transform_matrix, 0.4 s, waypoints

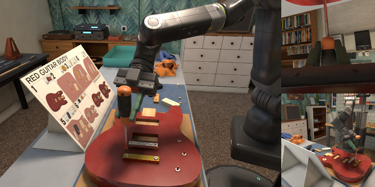R 491 479 204, -4 80 -60, -100 -4 0, 27. Camera 307 824 471, 34 -82 -47, -92 -39 0
matrix: 0.027 -0.999 -0.035 0.491 -0.600 -0.044 0.799 0.479 -0.800 0.000 -0.600 0.204; gripper: 0.027

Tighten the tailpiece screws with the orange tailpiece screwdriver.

matrix: 0.128 -0.977 -0.171 0.473 -0.588 -0.214 0.780 0.474 -0.799 0.000 -0.601 0.212; gripper: 0.000
